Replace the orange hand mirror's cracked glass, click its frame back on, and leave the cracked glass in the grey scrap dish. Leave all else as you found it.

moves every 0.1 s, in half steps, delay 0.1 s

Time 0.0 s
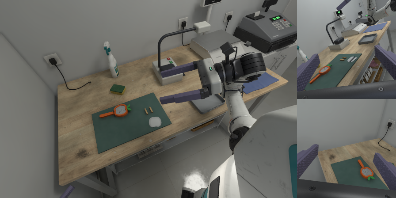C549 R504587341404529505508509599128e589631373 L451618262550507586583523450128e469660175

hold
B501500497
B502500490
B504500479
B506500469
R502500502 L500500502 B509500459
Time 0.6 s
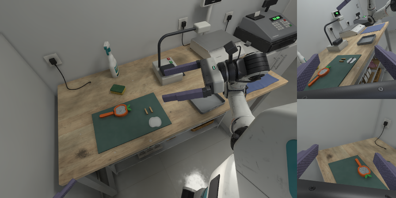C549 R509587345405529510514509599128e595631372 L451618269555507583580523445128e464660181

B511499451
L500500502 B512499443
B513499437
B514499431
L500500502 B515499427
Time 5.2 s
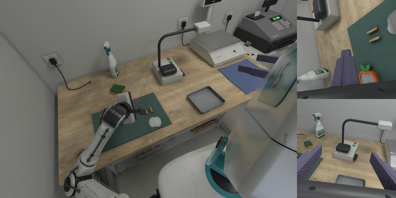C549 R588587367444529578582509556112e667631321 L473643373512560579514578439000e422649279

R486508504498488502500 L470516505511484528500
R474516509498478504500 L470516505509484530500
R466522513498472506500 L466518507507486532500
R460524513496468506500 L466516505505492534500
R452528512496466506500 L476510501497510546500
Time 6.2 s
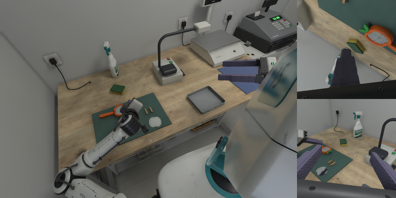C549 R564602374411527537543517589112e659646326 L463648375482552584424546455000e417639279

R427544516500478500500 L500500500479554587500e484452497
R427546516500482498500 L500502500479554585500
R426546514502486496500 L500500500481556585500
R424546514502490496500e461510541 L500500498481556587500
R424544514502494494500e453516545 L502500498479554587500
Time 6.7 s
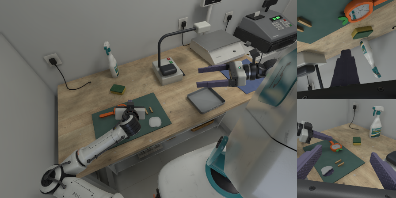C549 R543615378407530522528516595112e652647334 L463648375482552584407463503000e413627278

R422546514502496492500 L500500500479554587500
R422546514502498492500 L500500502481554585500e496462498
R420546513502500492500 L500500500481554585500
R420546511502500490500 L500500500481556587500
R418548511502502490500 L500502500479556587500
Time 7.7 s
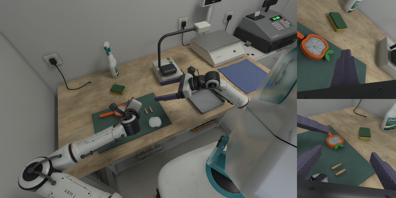C549 R497641384413545522528507596112e615653352 L463648375482552584569447548000e412608277

R416544505500502490500 L496502500486540566500
R416542505502502490500 L476514501491524542500
R414542503502500490500 L452528504495508520500
R414542501502498492500 L432538506496500512500
R414540501502494494500 L422540506496500512500e487510460
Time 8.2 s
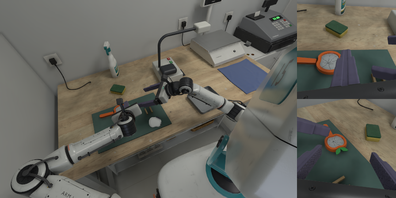C549 R473654384418553522528503596112e593653355 L453654376479552583591481536000e411607273

R416538499502492494500 L418542505494504514500
R416536497502490494500 L416540505492506512500
R418534495502486496500 L416540505488508512500
R424532496502484498500 L420540507486512512500
R438526496502484500500 L434534510486514510500
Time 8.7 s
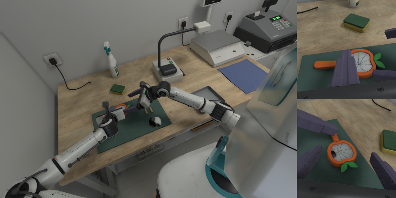C549 R448666383418557511513500599112e573649353 L428666378478558578596497529000e408609262

R452518496500486500500 L448526508486514506500
R474508499 L472514505492508504500
hold
hold
L502498500500500500500
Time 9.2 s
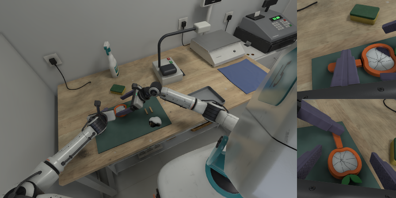C549 R443667383418557507509500600112e567646351 L423669379481562576597500524000e408609260

L500500500
hold
R500502500 L500502500
R494510500 L500516498
R488518500 L498528498
R486524502500498500500 L498534498
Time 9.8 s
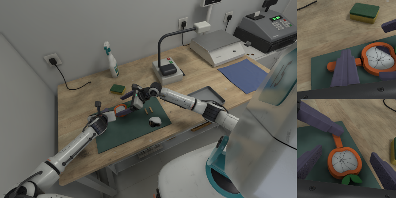C549 R441670383418557507508500600112e566647350 L423673379481562576597500524000e408610261

R488526502 L498534498
R494526500 L500530498
R498524500 L500530496
R498522502 L498532496494500498500
R498520504
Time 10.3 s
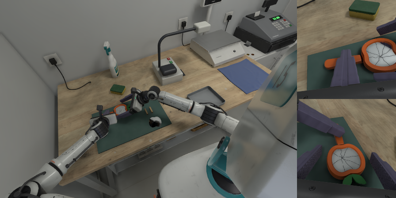C549 R440676382418556506508500600112e564648348 L423675379481560578597500523000e408612261

R498514504
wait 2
R498502502500500500460
R498502502500500500460
R498502502500500500460
hold
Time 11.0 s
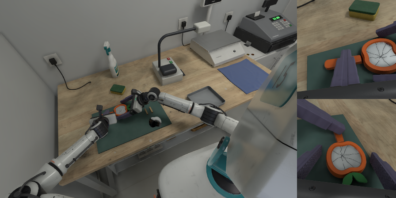C549 R440677383418556507508500600106e564649348 L423675379481560578597500523000e408612261

R498502502500500500460
R498502500500500500490
R498500500500500500490
R498496500500500500490
R498488500
R498474500 L498532492
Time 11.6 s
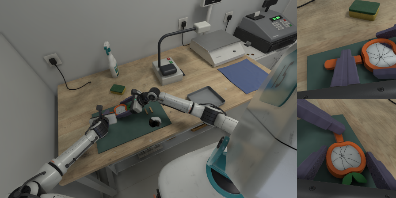C549 R440676383417556507508500600090e564649348 L423675379481560578597500523000e408612261

R502468502 L498530492
R512466508 L496520494
R528464515500498500500 L496506494
R555466524500494500500e541502521 L498484496
R581470533498494500500 L500464498498498500540e502480500
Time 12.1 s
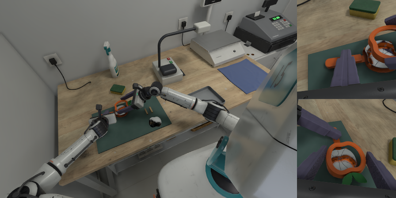C549 R447666386417556506506499600090e570647353 L423674378481562576597500524000e408611260

R593472535498494500500 L506456502500490500540
R597474535500492500500 L510468504498482500540
R597476537500492500500 L512486506498474500540
R597476539498492500500 L516496507498468500540
R597474537498492498500 L518498507498466500538
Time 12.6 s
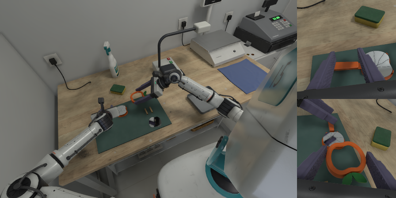C549 R474659396417556500500500600090e590647358 L425667379467563571591500542071e410607269

R597474537500492500500 L518498507500464500500
R597474537500492500500 L516500505500464500500
R597476537500492500500e548490506 L518498505500466500500
R597474539500492500500e542488505 L518498505498466500500e538490573
R597474537498492500500 L518498505498464500500e544490569
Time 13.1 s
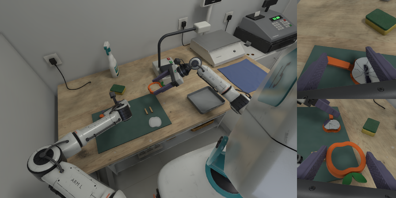C549 R501651406417556494493500600090e605643360 L430667381446563555572500570088e419606289

R597474537500494498500 L520496505500464500500e546496565
R595476537500494498500 L520500503500466498500
R583478533500494500500 L520500503500466498500
R565482526500496500500 L520500503498466500500
R538492513 L522498505498466500500
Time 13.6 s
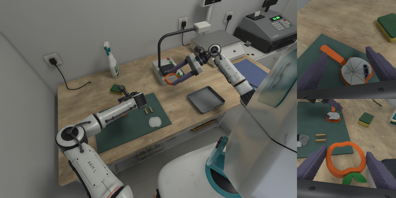C549 R525645415418556490488500599090e613637361 L436666382431564534544500590088e432606306

L522498503500466500500
L522498503500466500500
R498500500 L520498503500466500500
R500500502500498500500 L520500501500470498500e553500532
L518500501500476498500e547486523
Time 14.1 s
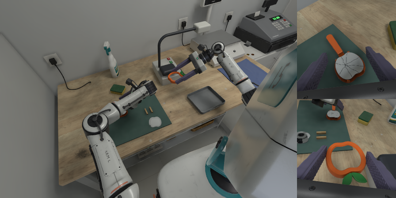C549 R527645416418556489487500599090e613636361 L442666382425565509513500599088e448609317

hold
hold
L500500500500500500500
hold
hold
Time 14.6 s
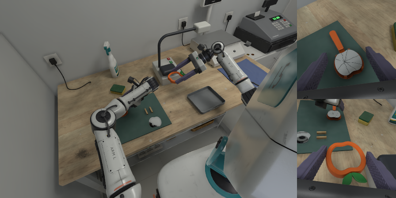C549 R527645416418556489487500599090e613636361 L443665383424565505507500600088e452607319

L494510500
L488520500
L486526502502500502500
L488528502
L492528500
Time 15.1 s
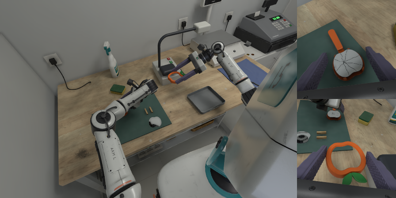C549 R527645416418556489487500599090e613636361 L441671383424564506507500600088e451610319

L496526500
L500522500
L500518500
L500510500
hold
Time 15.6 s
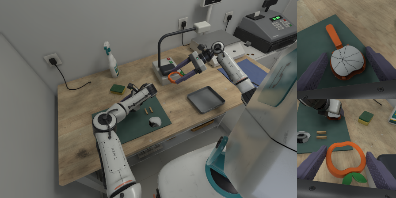C549 R527645416418556489487500599090e613636361 L440676383424564506507499600088e451613319

hold
L500500500500500500460
L500500500500500500460
L500500500500500500460
hold
L500500500500500500460
L500500500500500500490
L500492500500500500490
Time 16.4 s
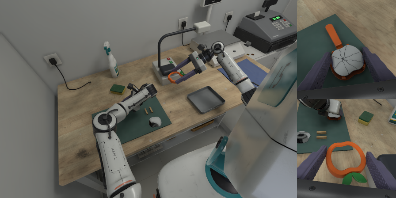C549 R527645416418556489487500599090e613636361 L440676383424564506507499600073e451613319

L500480500500500500490
L506468500500502500500
L518462503500506500500
L536466507500516500500
L556478512498526500500e506476500
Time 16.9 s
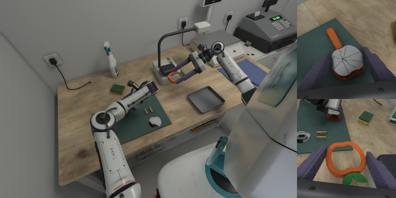C549 R527645416418556489487500599090e613636361 L443669383424565509511499599073e450609318

L570490514500532500500e510478502
L576496514500534500500
L578496516500536500500
L580496517500536500500
L580498515500536500500
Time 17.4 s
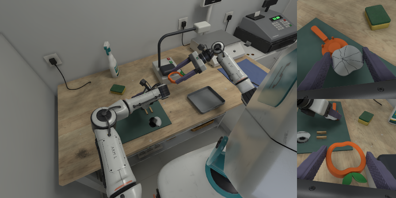C549 R527645416418556489487500599090e613636361 L463666387431564533542500591073e454605319

L580498515500536500500
L580498515498536498500
L580498515498536498500
L582500513500536500500
L584500513500536500500e518490505
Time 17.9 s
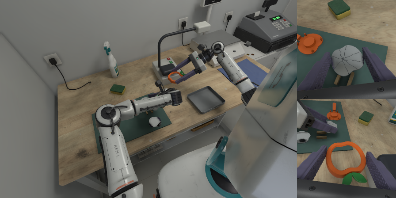C549 R527645416418556489487500599090e613636361 L486666391446565554571500571073e458604321

L582498513500536500500
L582500511500536498500
L582500511500536498500
L582500511500538500500
L584500511500538500500
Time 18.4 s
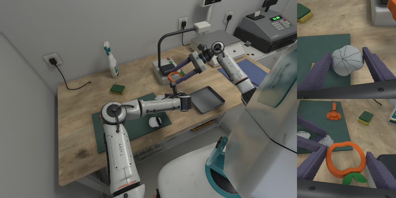C549 R527645416418556489487500599090e613636361 L511666394471565570592500538073e463603322

L584500511500536500500
L584502511500536498500
L584502509500536498500
L582502507500536500500e518500505
L584502507500536500500e520500505
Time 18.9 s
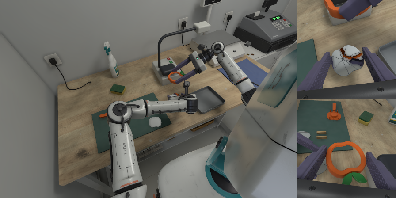C549 R527645416418556489487500599090e613636361 L532666397494565576600500508073e468603324

L584502509500536498500e518504505
L584502507500538498500e518506505
L582502505502538500500
L582504505502536500500
L582504505500536498500
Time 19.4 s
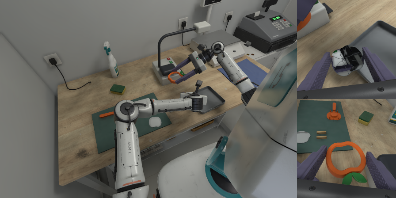C549 R527645416418556489487500599090e613636361 L556667398520565573596501473073e474605325

L584502505500536498500
L576502504500534498500
L566504502500530500500
L544502501500520500500
L518500501
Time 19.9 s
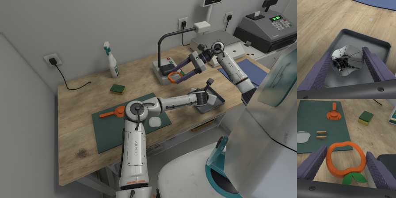C549 R527645416418556489487500599090e613636361 L576668399542565563583500445073e482607326

hold
hold
L500500500500500500500
L500502500
L498510500
L498520498
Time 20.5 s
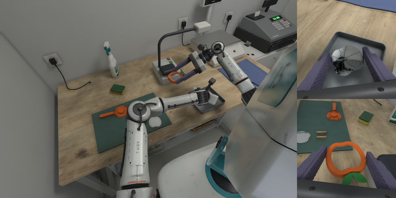C549 R527645416418556489487500599090e613636361 L577669399543565563582500443073e482608326

L498528500
L498532500
L498528500
L500526498
L500522500
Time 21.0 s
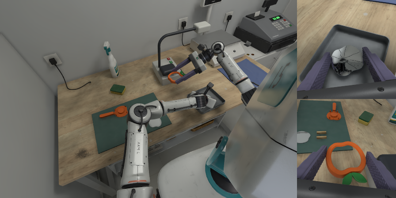C549 R527645416418556489487500599090e613636361 L577677399543565563582500443073e482613326

L500518500500500500512
L500510500
hold
hold
hold
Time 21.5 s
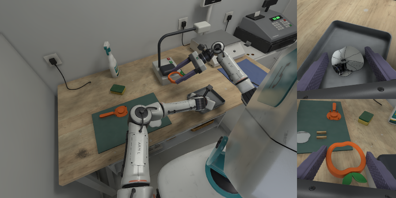C549 R527645416418556489487500599090e613636361 L577679399543565563582500443085e483615326

hold
L500496500
L500478500
L496460498
L482452491
L464454485500496500503
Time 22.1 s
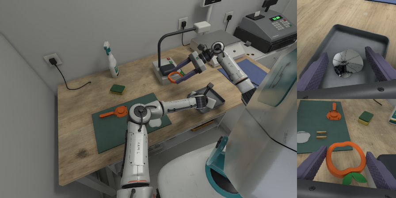C549 R527645416418556489487500599090e613636361 L576673399543565563582500443085e480610326

L443466474500492500500
L423480464498490500500
L413488459498490500500
L411492459500490500500
L409494457500488502500
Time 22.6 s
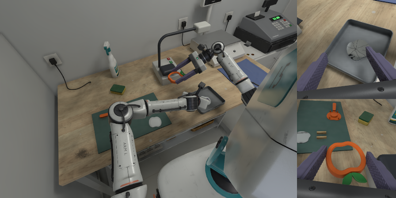C549 R527645416418556489487500599090e613636361 L557666390538565566587500450088e460604322

L409498457498488502500
L409500457498488502500
L409502457498488502500
L409504457498488500500
L409506459498488500500e432490448
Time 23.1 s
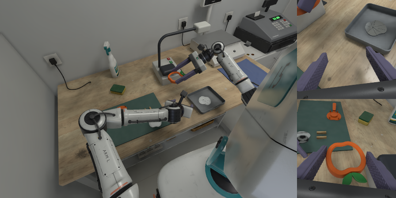C549 R527645416418556489487500599090e613636361 L532665378530565569592500460088e439602311

L409508459498488502500e434492444
L409510457498488502500
L409512457498488502500
L411512459498488500500
L421512464498490500500
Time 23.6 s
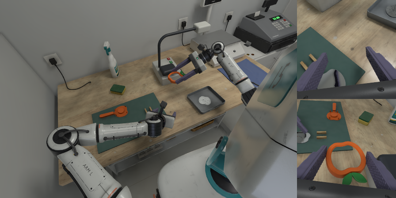C549 R527645416418556489487500599090e613636361 L507667366522566572596500470088e421603292

L439512470498492502500
L467508483
R500500500
hold
L500500500
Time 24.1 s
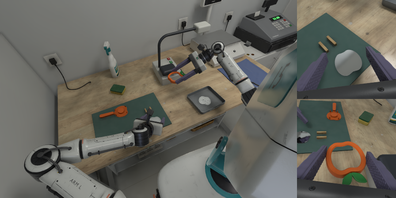C549 R527645416418556489487500599090e613636361 L496669361519567572597500475088e416604285

L500502500
L500510506
L502522512500498498500
L502528512
L502532510500498500500
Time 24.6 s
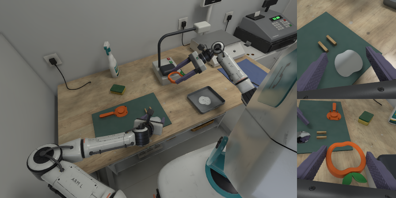C549 R527645416418556489487500599090e613636361 L496672363518567572597499476088e417607286

L502530506
L500526502
L500518500
L500510500
L500506500
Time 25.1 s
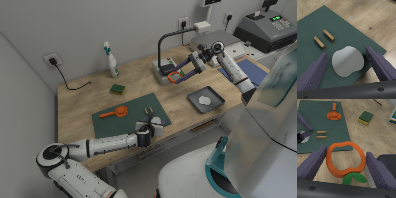C549 R527645416418556489487500599090e613636361 L496679364518567572597500476088e418611288

hold
L500502500500500500500
L500502498500500500460
L500502498500500500460
L500502500500500500460
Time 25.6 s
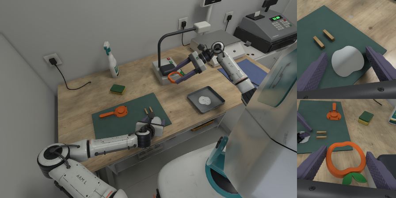C549 R527645416418556489487500599090e613636361 L496679364518566573597500476085e418611288

L500502500498500500460
L500502500498500500490
L500502500500500500490
L500500500500500500490
L500490500
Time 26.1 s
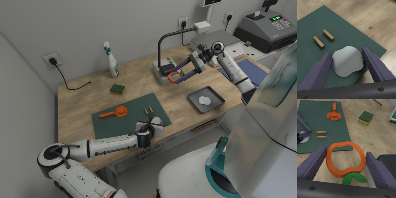C549 R527645416418556489487500599090e613636361 L496679364518566573597500476073e418611288

L498476500
L494462504500494500500
L488456508500488500500
L476468511500478500500
L464480515500470500500
